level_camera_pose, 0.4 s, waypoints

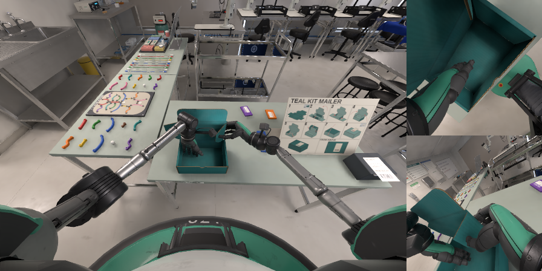R 82 480 410, -95 32 3, 3 -1 100, 31, tips 15 21 124, 21 66 125, 4 69 124, -12 70 121, -28 69 109. L -67 574 294, -21 68 -71, -18 -74 -65, 32, tips 55 -104 74, 27 -144 97, 5 -158 95, -18 -145 97, -39 -120 88. Base. Head 0 50. Camera 1429, 0 78 63, 100 0 0
R521620352405532503503499600031t500500500i500500500m500500500r500500500l500500500 L483644324479568429482426435032t500500500i500500500m500500500r500500500l500500500 B500500500 E500500

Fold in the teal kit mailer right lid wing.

R521620353405532503503500600000t503532490i499472491m501480495r500494499l501495499 L483646323478563426482422440031m501503504l499498496
